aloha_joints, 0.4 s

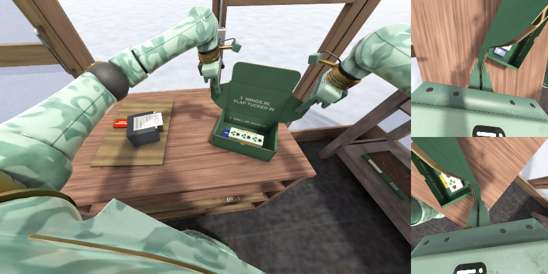R joints 97 29 -77 72 121 -102 -5, 634 -143 182, 12 26 -96, 98 -21 7, 2. L joints 91 29 -65 75 117 -112 1, 628 157 185, 13 -24 -96, -97 -23 -7, 2. Torso joints 255. Base. Camera 171 27 501, 56 22 -80, 37 -93 0
[1.580, 0.504, -1.129, 1.302, 2.039, -1.952, 0.022, 0.02, 1.697, 0.499, -1.341, 1.251, 2.108, -1.773, -0.079, 0.02, 0.255, 0.000, 0.000, 0.000]

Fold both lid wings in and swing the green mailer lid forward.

[1.573, 0.577, -1.179, 1.498, 1.944, -1.850, 0.409, 0.00, 1.736, 0.567, -1.434, 1.441, 2.017, -1.654, 0.315, 0.00, 0.255, 0.000, 0.000, 0.000]
